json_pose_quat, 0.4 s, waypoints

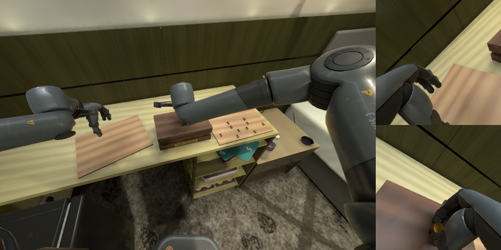R 603 41 109, -1 0 -100, 100 -1 -1, 17, tips 16 30 123, 25 62 124, 6 63 124, -13 42 57. L 515 359 146, -1 0 -100, -99 -12 1, 73, tips 17 -2 123, 28 -91 125, 6 -92 124, -13 -40 67. Base. Camera 130 1 561, 69 1 -73, 2 -100 0
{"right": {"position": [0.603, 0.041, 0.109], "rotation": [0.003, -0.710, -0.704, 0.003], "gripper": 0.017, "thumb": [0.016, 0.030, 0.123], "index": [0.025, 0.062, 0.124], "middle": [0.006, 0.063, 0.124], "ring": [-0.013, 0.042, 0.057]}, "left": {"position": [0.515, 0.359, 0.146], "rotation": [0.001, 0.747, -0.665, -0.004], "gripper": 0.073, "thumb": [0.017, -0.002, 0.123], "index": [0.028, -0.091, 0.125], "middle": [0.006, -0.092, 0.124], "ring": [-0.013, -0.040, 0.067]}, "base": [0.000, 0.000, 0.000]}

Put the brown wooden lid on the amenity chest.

{"right": {"position": [0.601, 0.042, 0.104], "rotation": [-0.008, -0.715, -0.699, -0.002], "gripper": 0.002, "thumb": [0.021, 0.061, 0.109], "index": [0.024, 0.046, 0.118], "middle": [0.006, 0.047, 0.116], "ring": [-0.013, 0.041, 0.057]}, "left": {"gripper": 0.074, "index": [0.027, -0.091, 0.124], "middle": [0.006, -0.091, 0.124]}}
